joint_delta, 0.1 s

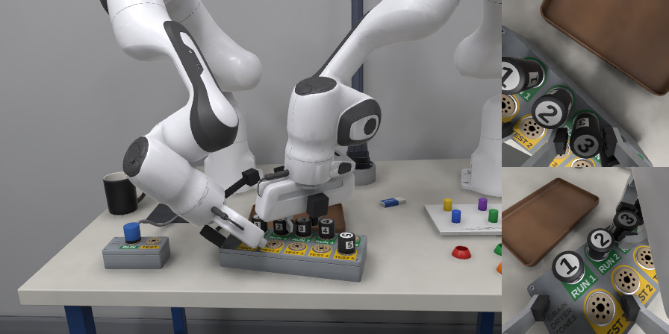R joints -33 37 39 128 16 53 40, 487 -214 55, -48 52 -71, 73 68 0, 80. L joints 23 38 25 112 -5 35 -94, 459 -105 68, -17 -13 -98, -61 79 0, 39. Camera 1305 0 444, -93 -22 -29, -21 97 -7

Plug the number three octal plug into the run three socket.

R501503498501498497499501 L496488505503504510500500
